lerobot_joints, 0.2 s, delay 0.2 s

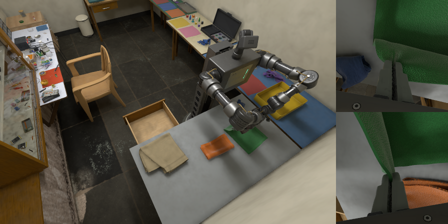R joints 98 12 -122 110 -58 18 -90, 376 -118 860, -34 -3 -94, 93 9 -34, 3. L joints 103 6 -127 113 -45 21 19, 352 72 872, -38 -3 -93, 8 -100 0, 3. Torso joints 731. Base. Camera 659 -918 2038, -49 28 -83, 49 87 1
{"right_j1.pos": 98.4, "right_j2.pos": 11.5, "right_j3.pos": -122.3, "right_j4.pos": 110.3, "right_j5.pos": -58.4, "right_j6.pos": 17.9, "right_j7.pos": -89.6, "right_grip.pos": 2, "left_j1.pos": 103.3, "left_j2.pos": 5.5, "left_j3.pos": -127.3, "left_j4.pos": 112.7, "left_j5.pos": -45.2, "left_j6.pos": 20.6, "left_j7.pos": 18.5, "left_grip.pos": 3, "t1.pos": 731.3, "forward.pos": 0.0, "left.pos": 0.0, "turn_left.pos": 0.0}

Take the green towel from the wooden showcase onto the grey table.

{"right_j1.pos": 93.8, "right_j2.pos": 6.7, "right_j3.pos": -126.7, "right_j4.pos": 91.9, "right_j5.pos": -59.7, "right_j6.pos": 31.7, "right_j7.pos": -102.4, "right_grip.pos": 0, "left_j1.pos": 96.7, "left_j2.pos": 5.2, "left_j3.pos": -128.2, "left_j4.pos": 98.1, "left_j5.pos": -48.8, "left_j6.pos": 31.7, "left_j7.pos": 6.9, "left_grip.pos": 0, "t1.pos": 732.2, "forward.pos": 0.0, "left.pos": 0.0, "turn_left.pos": 0.0}
